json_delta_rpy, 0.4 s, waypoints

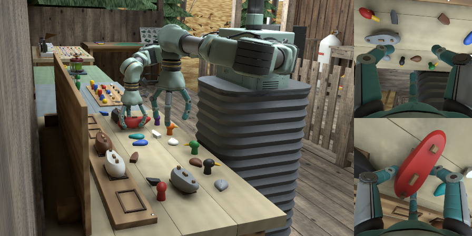R 443 -243 30, 0 0 -100, 2 100 0, 64, tips 0 -42 147, 33 20 146, -34 21 146. L 438 207 186, 0 0 -100, 56 -83 0, 88, tips 0 52 147, 45 -26 147, -45 -26 147. Base. Camera 829 1241 507, -36 -89 -28, -93 36 4

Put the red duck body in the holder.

{"right": {"position": {"x": 22.6, "y": -17.2, "z": 47.5}, "rotation": {"roll": -1.1, "pitch": 0.6, "yaw": 12.5}, "grip": 0.35, "thumb": {"thumb_x": 0.0, "thumb_y": 6.1, "thumb_z": -1.0}, "index": {"index_x": -2.4, "index_y": -3.8, "index_z": -0.4}, "middle": {"middle_x": 4.6, "middle_y": -5.9, "middle_z": -1.0}}, "left": {"position": {"x": -0.1, "y": 0.1, "z": 0.0}, "thumb": {"thumb_x": 0.0, "thumb_y": -0.2, "thumb_z": 0.0}, "index": {"index_x": 0.3, "index_y": -0.3, "index_z": 0.1}, "middle": {"middle_x": -0.3, "middle_y": -0.3, "middle_z": 0.1}}}
